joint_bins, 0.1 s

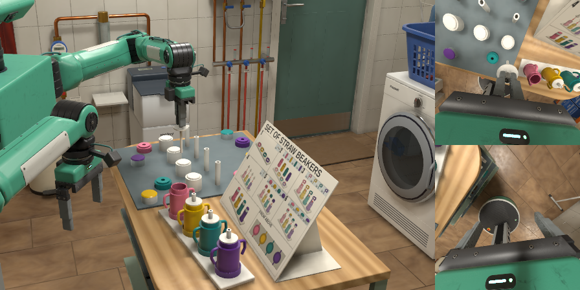R joints 100 68 -81 140 -74 99 -94, 362 -268 270, 0 -1 -100, -21 -98 0, 110. L joints 94 62 -82 121 97 -99 -86, 481 292 257, 1 1 -100, 57 -82 0, 11. Torso joints 647. Base. Camera 736 -1224 873, -8 91 -41, 99 10 2

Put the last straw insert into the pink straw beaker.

128 128 128 128 128 128 128 255 132 116 124 126 130 131 138 0 127 128 128 128
